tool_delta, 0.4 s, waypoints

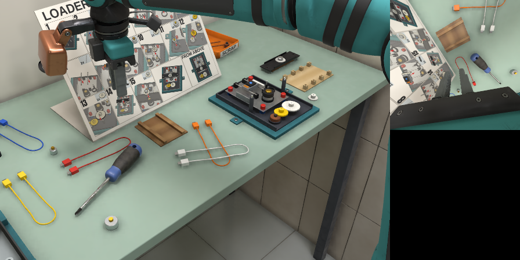R -161 476 776, 0 100 0, 47 0 -88, 21. Base. Camera 1460, 0 61 80, 100 0 0

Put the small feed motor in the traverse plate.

R370487537500499482500
